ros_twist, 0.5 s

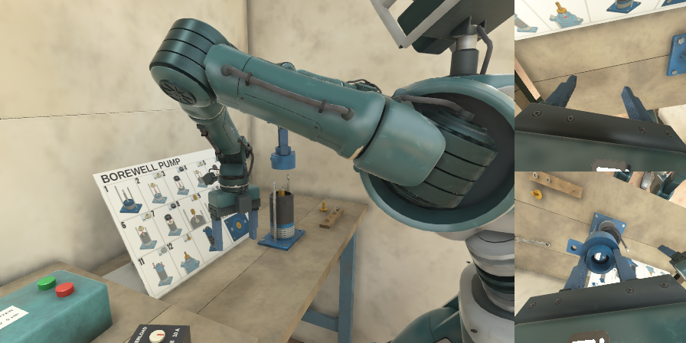R 450 -171 271, 1 -2 -100, -55 84 -2, 45. L 439 94 99, 1 0 -100, -39 -92 0, 82. Base. Camera 37 639 410, 52 -83 -22, -85 -52 -3

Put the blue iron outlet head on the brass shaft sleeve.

right_twist: {linear: {x: -0.009, y: 0.036, z: -0.020}, angular: {x: 0.00, y: 0.00, z: 0.04}}
right_gripper: {position: 0.036}
left_twist: {linear: {x: 0.000, y: 0.000, z: 0.000}, angular: {x: 0.00, y: 0.00, z: 0.00}}
left_gripper: {position: 0.082}
cmd_vel: {linear: {x: 0.000, y: 0.000}, angular: {z: 0.000}}
